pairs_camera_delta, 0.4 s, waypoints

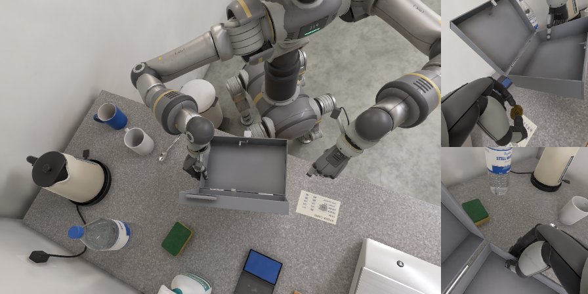R -54 95 852, 47 64 60, -85 14 51, 0, tips 13 33 104, 18 44 106, 4 46 106, -10 46 102, -24 42 91. L 268 55 768, 0 26 96, 69 -70 19, 11, tips 14 -22 91, 15 -54 93, 5 -38 54, -9 -35 49, -18 -35 44. Camera 1861, -16 -34 -93

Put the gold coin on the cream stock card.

R: position x=-46 y=+8 z=+13 rotation rx=+0.1 ry=+4.5 rz=+7.4 thumb thumb_x=+5 thumb_y=+36 thumb_z=-22 index index_x=-3 index_y=-24 index_z=-15 middle middle_x=+1 middle_y=-20 middle_z=-12 ring ring_x=+1 ring_y=-7 ring_z=-3 little little_x=-1 little_y=-5 little_z=-2 | L: position x=+16 y=+71 z=+60 rotation rx=+0.5 ry=-4.2 rz=+1.8 grip=-11 thumb thumb_x=+0 thumb_y=-4 thumb_z=-2 index index_x=+1 index_y=+7 index_z=-3 middle middle_x=+0 middle_y=+0 middle_z=+0 ring ring_x=+0 ring_y=+0 ring_z=+0 little little_x=+0 little_y=+1 little_z=+1
